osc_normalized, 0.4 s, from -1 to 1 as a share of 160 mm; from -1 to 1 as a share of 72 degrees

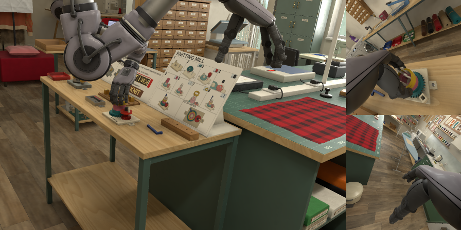R 429 -279 389, 1 0 -100, 100 -1 1, 96, tips 15 -12 123, 26 105 124, 5 106 125, -16 106 122, -40 102 103. L 161 372 77, 0 2 -100, 50 87 2, 54, tips 15 -12 124, 24 -81 125, 5 -81 125, -13 -75 122, -34 -75 109. Base. Camera 168 -951 496, 16 93 -33, 99 -13 9

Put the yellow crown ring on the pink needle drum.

[0.000, 0.000, 0.000, 0.000, 0.000, 0.000, -1.00, 0.000, 0.000, 0.000, 0.000, 0.000, 0.000, 0.000, 0.000, 0.000, 0.000, 0.000, 0.000, 0.000, 0.000, 0.000, 0.000, 0.000, 0.003, 0.000, 0.000, 0.000, -0.21, -0.001, 0.033, 0.000, 0.001, -0.024, 0.000, 0.000, -0.024, 0.001, 0.002, -0.015, 0.000, -0.002, -0.016, 0.000, 0.000, 0.000, 0.000]
